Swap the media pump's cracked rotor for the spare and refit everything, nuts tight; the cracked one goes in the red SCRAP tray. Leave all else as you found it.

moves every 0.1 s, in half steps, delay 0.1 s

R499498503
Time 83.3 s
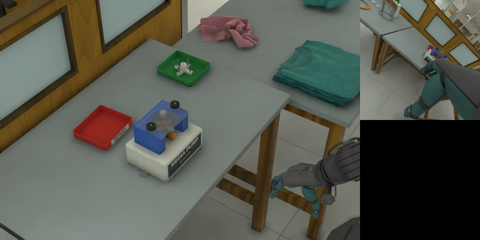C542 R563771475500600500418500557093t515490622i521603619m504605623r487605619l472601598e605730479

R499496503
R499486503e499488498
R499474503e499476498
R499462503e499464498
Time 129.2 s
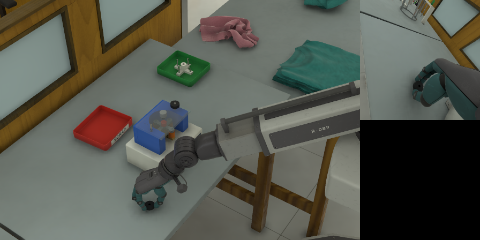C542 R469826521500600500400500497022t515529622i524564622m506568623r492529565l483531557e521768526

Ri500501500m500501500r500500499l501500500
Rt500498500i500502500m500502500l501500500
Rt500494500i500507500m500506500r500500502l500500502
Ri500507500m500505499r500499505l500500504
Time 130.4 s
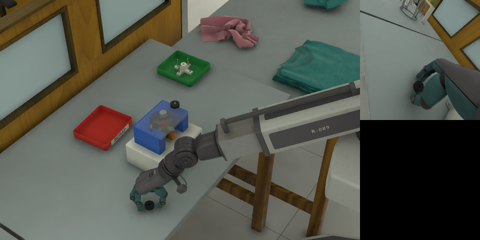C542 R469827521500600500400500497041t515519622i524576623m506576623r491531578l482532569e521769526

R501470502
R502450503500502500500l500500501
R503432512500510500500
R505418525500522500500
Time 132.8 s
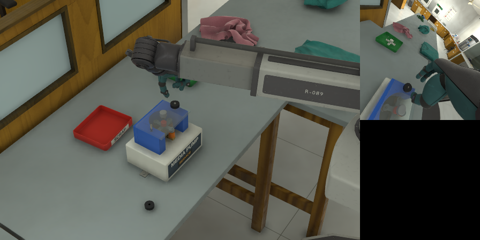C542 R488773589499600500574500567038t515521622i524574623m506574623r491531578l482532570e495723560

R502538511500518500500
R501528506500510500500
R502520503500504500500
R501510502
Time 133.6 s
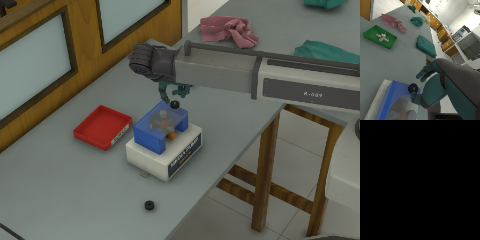C542 R489781590499600500581500558038t515521622i524574623m506574623r491531578l482532570e492731565

R501516502499522498500
R499522503500520500500
R499526503500512500500t500502500i500495500m500498500
R501520502500506500500t500505500i500491500m500494500
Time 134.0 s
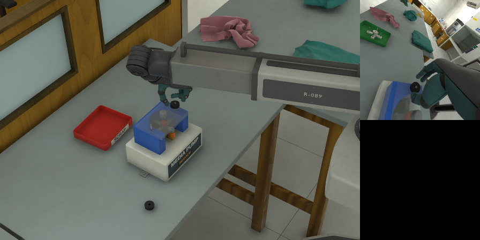C542 R489785590500600500588500547037t515521622i524574623m506574623r491531578l482532570e490734567

R501510502t500508500i500491500
R501504502t500505500i500493500m500494500
Rt500502500m500494500
Rt501509497i499493499m500496498
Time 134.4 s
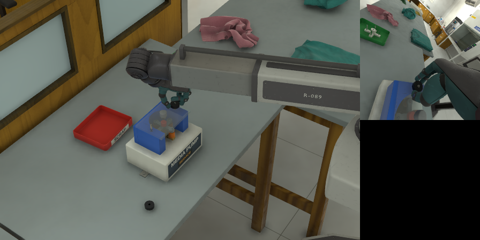C542 R489787590500600500589500546025t515526623i524565623m506567623r491531578l482532570e490736567

Rt503528489i497484496m499488495r500499496l501500498
R499502503500496500500t504533485i497482495m499485493l501499496
R501500502500476500500t503529488i497485496m499487495r500499496l502499496
R501500502498454501500t502529487i497484495m500487494r500499496l502499496
R501500502498444501500m500486494r500499496l501500496
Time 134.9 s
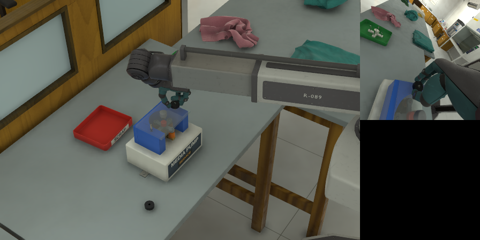C542 R488787591500600500585500553021t516529622i524563623m506565622r491530575l483531566e491736566

R501500502500440500500t502530487i497483495r500499496l501499496
R501500502500440500500t502530486r500499496l501499496
R501500502500444500500t501529487i497484495m500487494r500499496l500500496
R503500501500454500500t501527488i498484496m500488495r500499496
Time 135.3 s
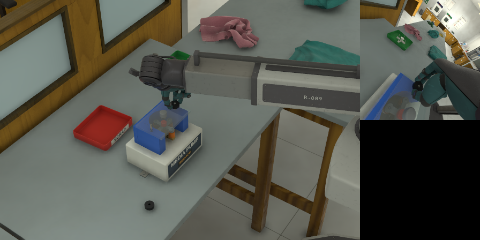C542 R488787590500600499555500584021t517529622i524563623m506565622r492529571l484530561e500736559

R504500502501464502500t500526489i498485496r500499496
R502500503501480502500t500525489i498485496m499489495r500500496l500500498
Rt500524491i497488497m499490496r500500496
Rt500522491i498489497
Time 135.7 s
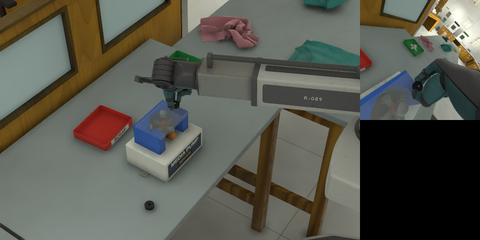C542 R488787590500600500531500595021t516528622i524562623m506565622r492528567l483531558e508736557

Rt500521492i498490497m500491497r500500497
R504500502500492500500t500516495i499492498m500494498r500500498
R504500502500456500500t500506498i499497499m500498499r500501500
R502500503499416498500t500503500i499500500m501500500r499503513l499501513
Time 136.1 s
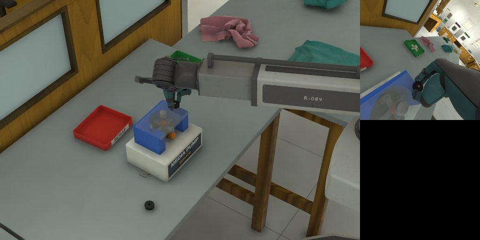C542 R488787590500600500528500596021t516528622i524563623m506566622r492528564l483531556e508736557

R504500502500398500500t500511498i499497499m500497499r499503511
R503500501498394501500t500520494i498491498m500493498r500501505l500501508
R501500502498394501500t501530488i498485496m500488495r500499496l501500498
R502500503499396503500t501529488i497483496m500486495r500499496l502500496
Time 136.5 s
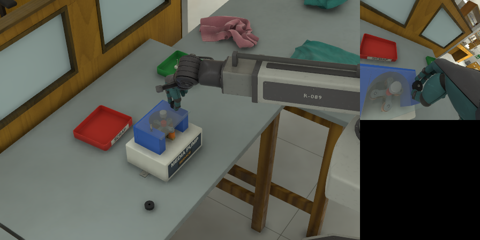C542 R488787590501600499459501591022t517528622i524565623m506566623r491531575l482531567e526736559

R503500505499396503500t501527489i497485496m500487495r500499496l502500496
R501500506499396503500t500525490i497486496m499488495r500499496l501500496
R501500506499394503500t499521492i498489497m499490496r500499496
R501500506499396503500t499517494i499492498m500493497r500499496l500500497
